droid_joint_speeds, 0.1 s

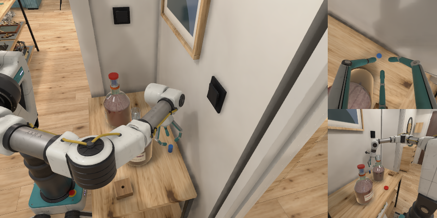R joints 99 33 -101 87 -96 72 -43, 639 -76 879, 24 4 -97, 15 -99 0, 44, tips 0 -28 199, 24 14 199, -25 14 200. Torso joints 306. Camera 486 -680 1649, 14 72 -68, 99 -14 6

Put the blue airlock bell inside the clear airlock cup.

[-0.18, -0.11, -0.02, -0.22, 0.01, -0.09, -0.10, 0.75, 0.000, 0.000, 0.000, 0.000, 0.000, 0.000, 0.000, 0.000, 0.000, -0.001]
